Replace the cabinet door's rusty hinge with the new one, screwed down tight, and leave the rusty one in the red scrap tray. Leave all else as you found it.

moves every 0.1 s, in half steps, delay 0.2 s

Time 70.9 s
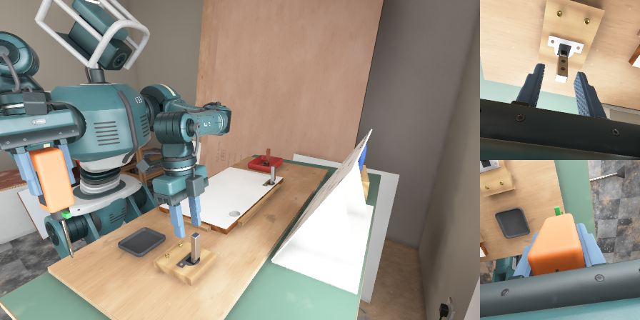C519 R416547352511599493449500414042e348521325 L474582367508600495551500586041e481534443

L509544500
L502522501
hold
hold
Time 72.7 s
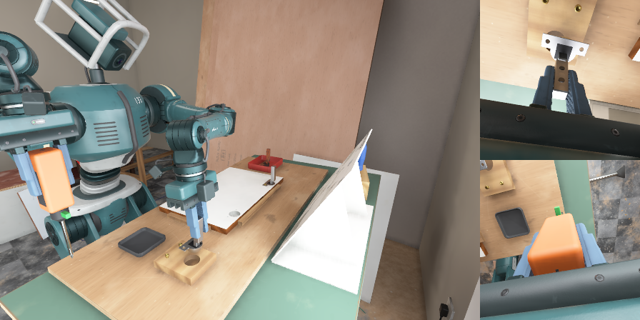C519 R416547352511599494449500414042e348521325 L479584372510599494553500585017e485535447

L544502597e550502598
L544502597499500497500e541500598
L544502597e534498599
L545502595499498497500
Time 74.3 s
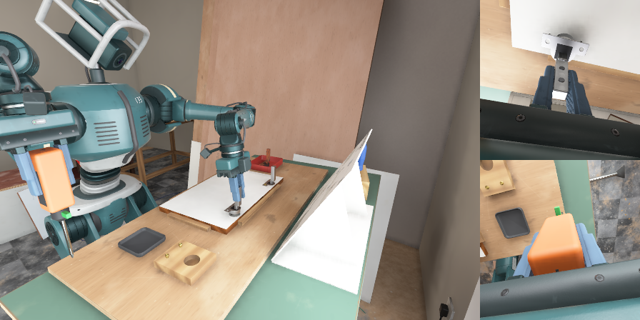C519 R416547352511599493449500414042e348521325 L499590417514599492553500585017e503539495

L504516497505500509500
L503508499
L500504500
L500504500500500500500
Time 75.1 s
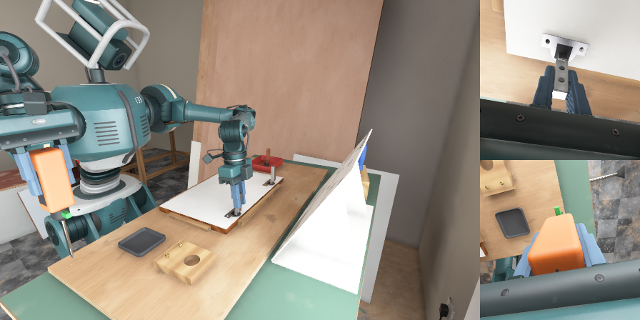C519 R416547352511599493449500414042e348521325 L499593417509599495553499585017e503541494

hold
hold
hold
hold
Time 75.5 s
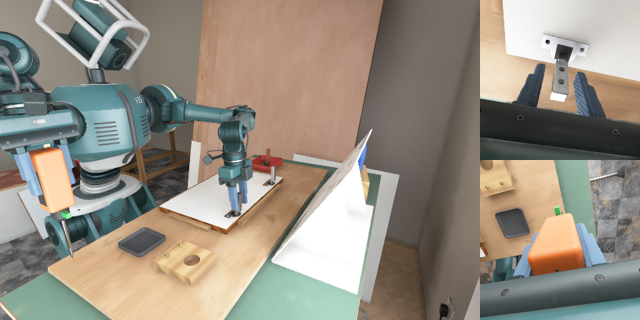C519 R416547352511599494449500414042e348521325 L499593417509599495553500585042e503541494

L496498503
L473488518
L447478527
L431482504e501490489
L429492472500498500500
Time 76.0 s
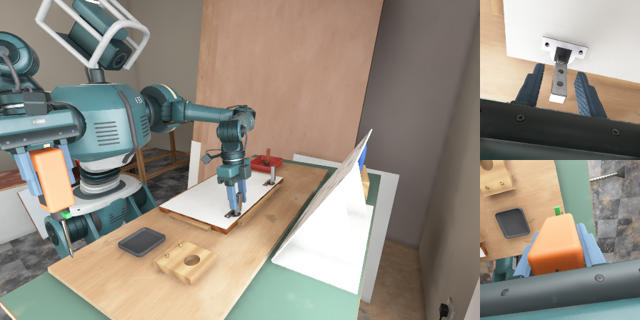C519 R416547352511599494449500414042e348521325 L497592418509599494553500585042e503541495

L435502442499498497500
L445506426497498496480
L450506420
L450506420498500499500
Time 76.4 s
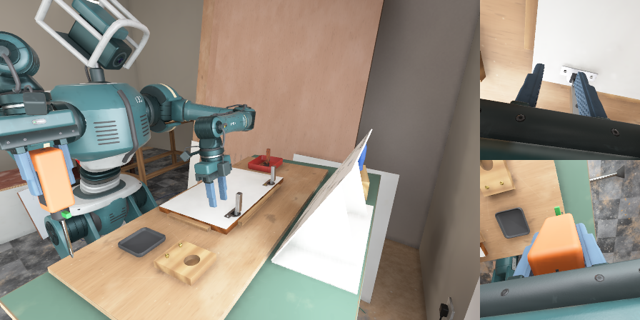C519 R416547352511599493449500414042e348521325 L481590411511599494552500585042e502540482

L450506420
L450506420498500499500e464494418
L449506422e459494420
L453504428
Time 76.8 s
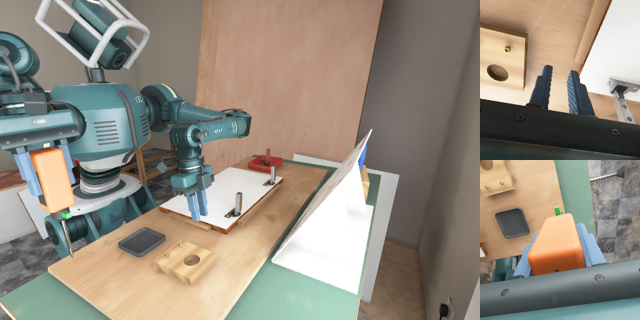C519 R416547352511599493449500414042e348521325 L471592393513599493552500586022e495541462

L471504455
hold
L500500500
hold
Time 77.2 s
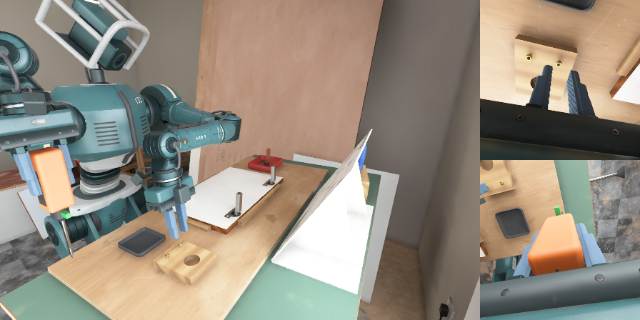C519 R416547352511599494449500414042e348521325 L463593381513599493551499586022e488541452

L500502500
L501516498
L501530498
L500530500
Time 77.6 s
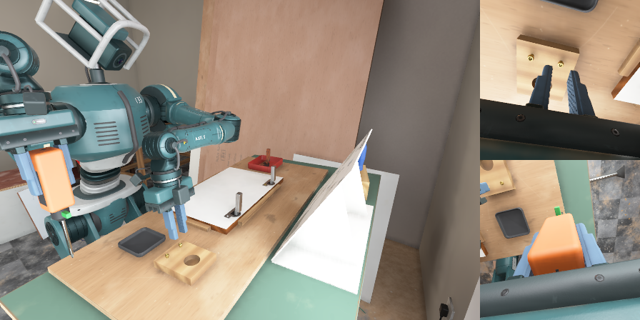C519 R416547352511599493449500414042e348521325 L463593381513599492551500586022e488542452

L500522500
L500514500
L500508500
hold
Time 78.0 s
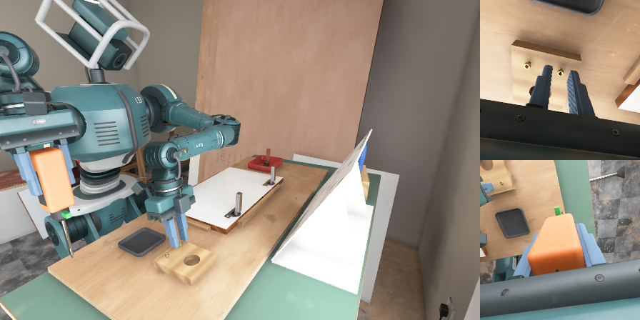C519 R416547352511599493449500414042e348521325 L463599381513599492552500586022e488544452

hold
L500500500500498500478
hold
hold
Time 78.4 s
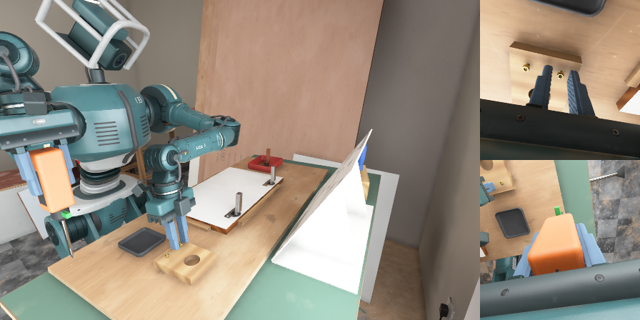C519 R416547352511599493449500414042e348521325 L463600381513599492551500586021e488545452

hold
hold
hold
L505472507
L515450520
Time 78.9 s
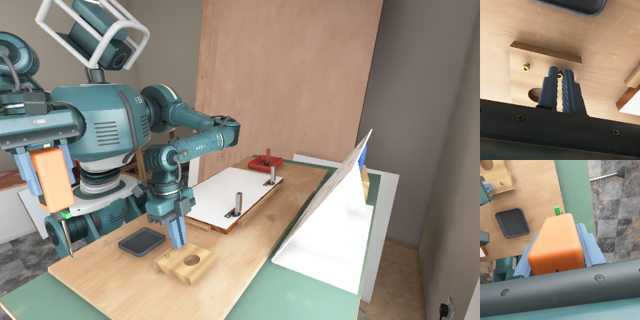C519 R416547352511599493449500414042e348521325 L463600381513599492551500586008e488545452

L539462548500500500500
L556486572e547488576
L566500583
L565502585
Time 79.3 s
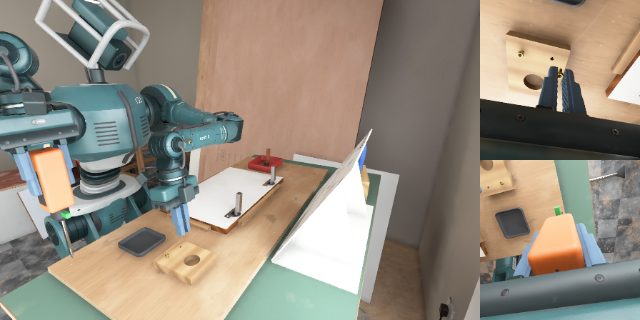C519 R416547352511599494449500414042e348521325 L468592388513599492551500586008e495541462

L565502585
L566500583501500498500
L566500583
L563502582e512488595
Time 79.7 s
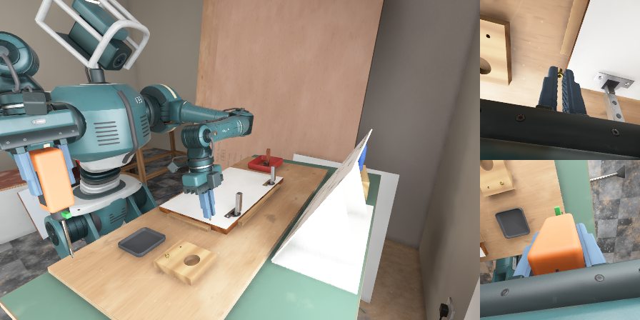C519 R416547352511599494449500414042e348521325 L481593404513599492551501586008e501541479

L553510570
L541514553
L524512529
hold
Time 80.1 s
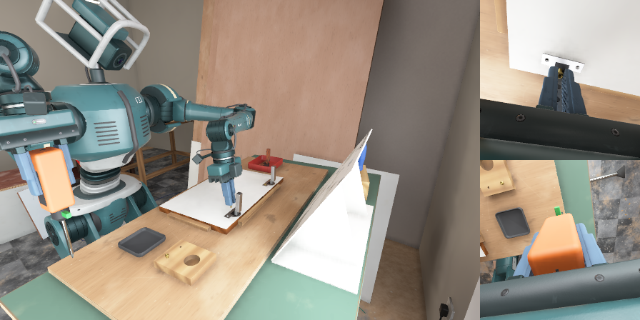C519 R416547352511599494449500414042e348521325 L495594423513599492551500586008e503540502

hold
hold
L500508500
L500516500
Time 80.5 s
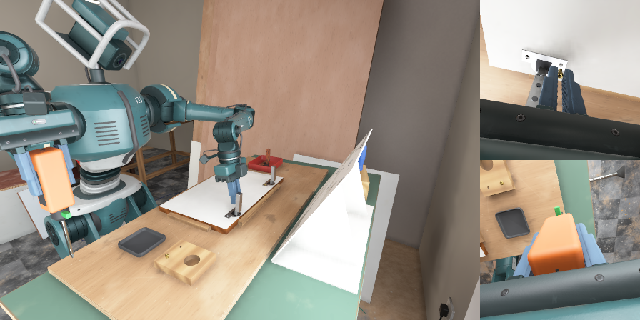C519 R416547352511599494449500414042e348521325 L496595425513599492551500586008e503541503

L499516502
L499510502
L500508500
hold
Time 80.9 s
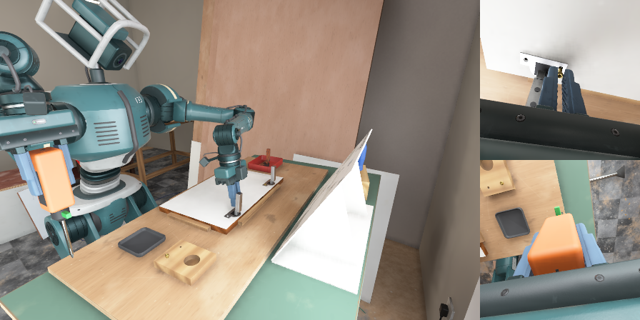C519 R416547352511599493449500414042e348521325 L496598426513599492551500586008e503542503

L500504500
hold
hold
L502502501
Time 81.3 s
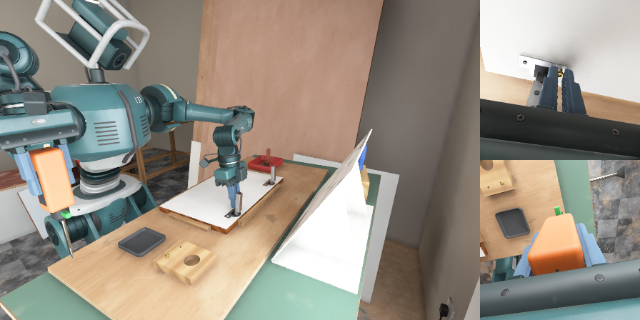C519 R416547352511599493449500414042e348521325 L496598426513599492551500586008e503542503

hold
L504502500
L504504500
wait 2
L502496501
L500490500
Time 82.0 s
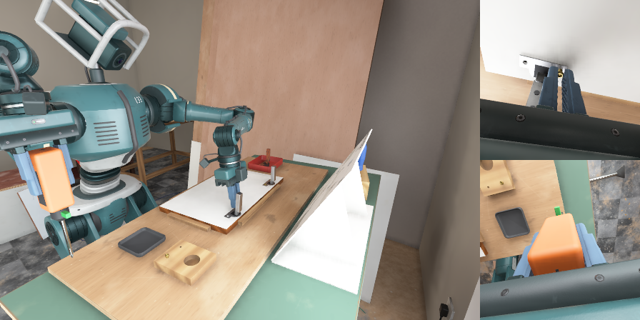C519 R416547352511599493449500414042e348521325 L496598426512599492551500586008e503542503

L500484500
L500482500
L501484498
hold
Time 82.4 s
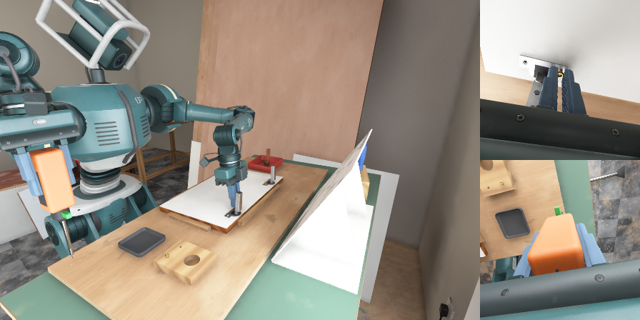C519 R416547352511599494449500414042e348521325 L496596425513599492551500586008e503541503

hold
hold
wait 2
L499502502
hold
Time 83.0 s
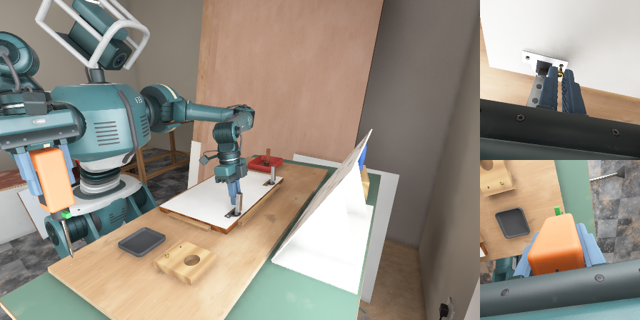C519 R416547352511599493449500414042e348521325 L496596425513599492551500586008e503541503

hold
hold
L502506501
L504510502
L502510501
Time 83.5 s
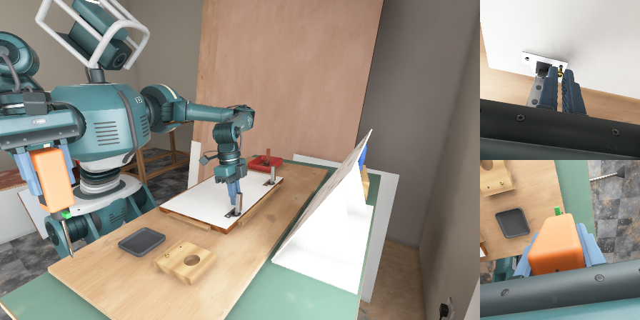C519 R416547352511599493449500414042e348521325 L496596426513599492551500586008e503541503

L500508500
L500506500
L502506501
L502504501
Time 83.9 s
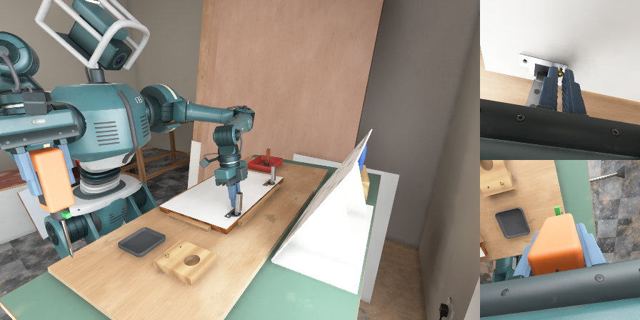C519 R416547352511599494449500414042e348521325 L496598426513599492551500586008e503542503

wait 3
L501502498
hold
L501504498
hold
hold
L500496500
L500490500
L500484500
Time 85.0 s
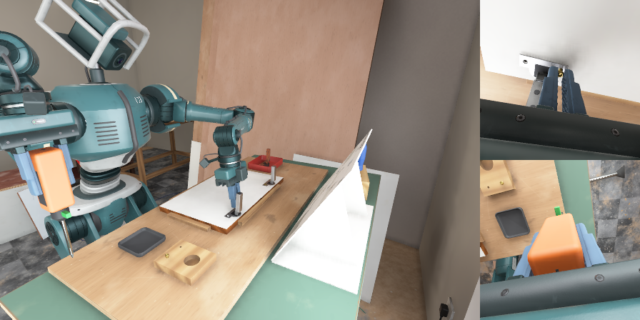C519 R416547352511599493449500414042e348521325 L496598426513599492551500586008e503543503

L500482500
L500484500
hold
hold
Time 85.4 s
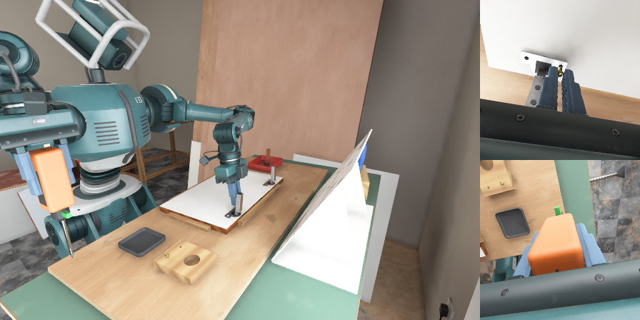C519 R416547352511599493449500414042e348521325 L496595426513599492551500586007e503541503

hold
L500508500
L502514501
L502514501
L500508500
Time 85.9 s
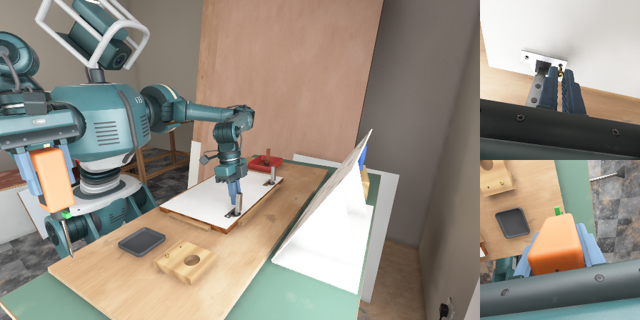C519 R416547352511599493449500414042e348521325 L497596426513599492551500586007e503542503

L502506501
L502504501
L502506501
hold
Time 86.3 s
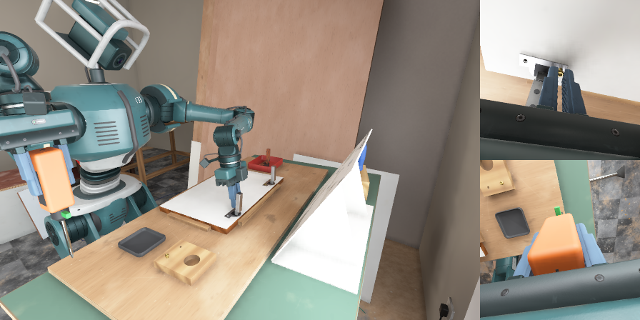C519 R416547352511599493449500414042e348521325 L497598426513599492551500586008e503543503

hold
L500504500
L501502498
L501504498
hold
L501506498
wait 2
L500498500
L499490502
L499486502
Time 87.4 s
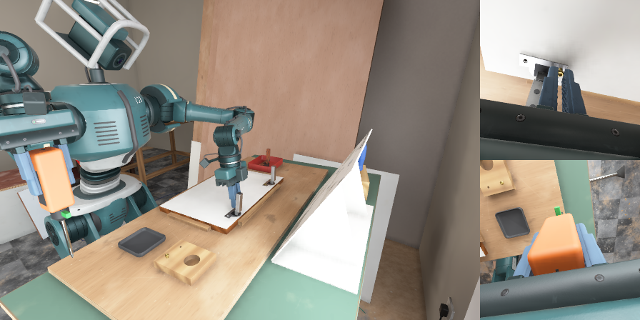C519 R416547352511599493449500414042e348521325 L497598426513599492551500586007e503543503

L500482500
hold
hold
hold
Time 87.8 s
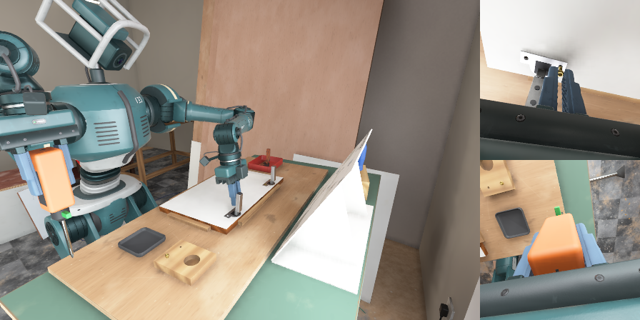C519 R416547352511599493449500414042e348521325 L497595426513599492551500586007e503542503

L500508500
L500512500
L503512499
L502510501
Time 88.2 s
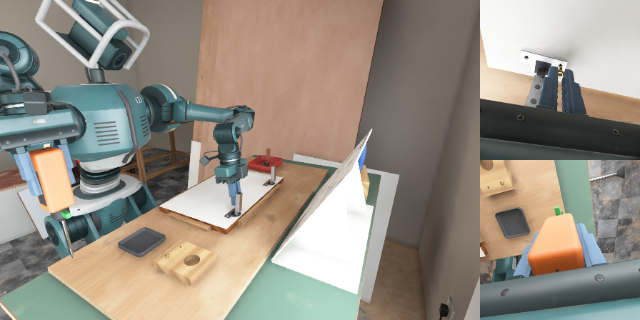C519 R416547352511599493449500414042e348521325 L497597426513599492551500586007e503542503

L500508500
L500506500
hold
hold
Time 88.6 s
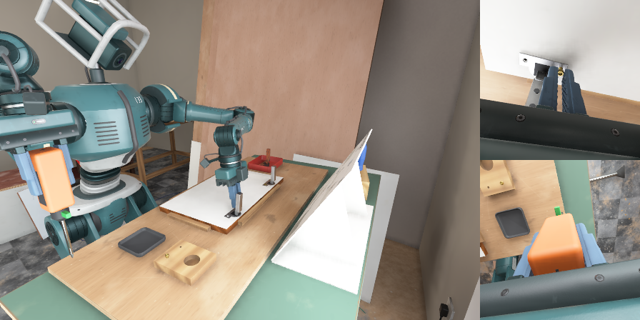C519 R416547352511599493449500414042e348521325 L497598425513599492551500586008e503543503

L500504500
L501504498
hold
L501506498
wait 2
L500498500
L500492500e502488501
L500486500
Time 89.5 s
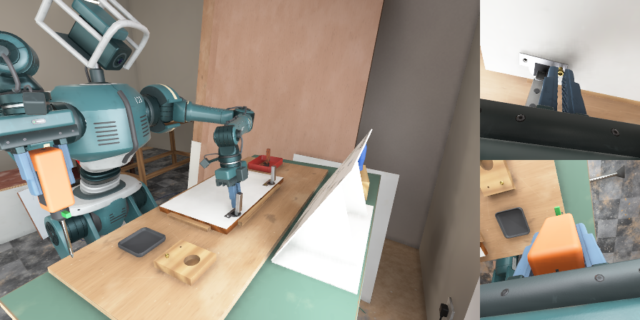C519 R416547352511599493449500414042e348521325 L497598425513599492551500586008e503543503

L500482500
hold
hold
L499502502
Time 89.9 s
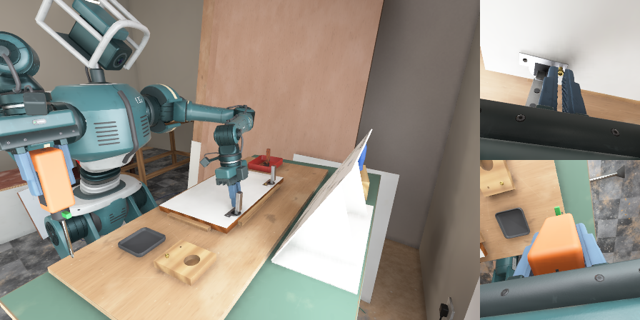C519 R416547352511599493449500414042e348521325 L497596425513599492551500586008e503541503

hold
hold
L500506500
L503512499
L503512499
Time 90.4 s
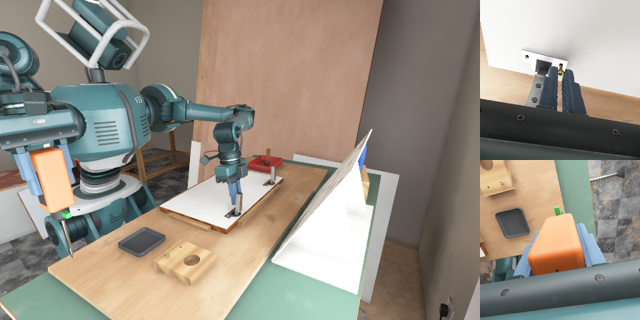C519 R416547352511599493449500414042e348521325 L497596425513599492551500586008e503541503

L502508501
L500506500
L502506501
hold
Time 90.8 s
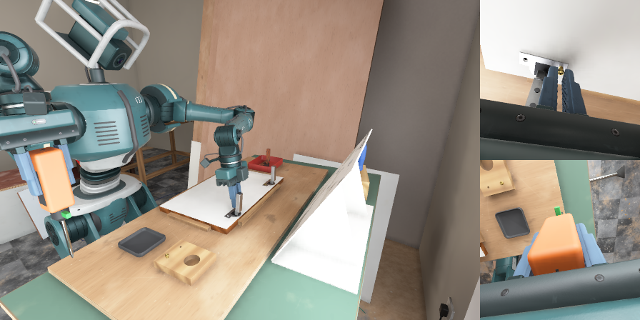C519 R416547352511599493449500414042e348521325 L497598425513599492551500586008e503542503

hold
L500504500
L501504498
hold
hold
L501506498
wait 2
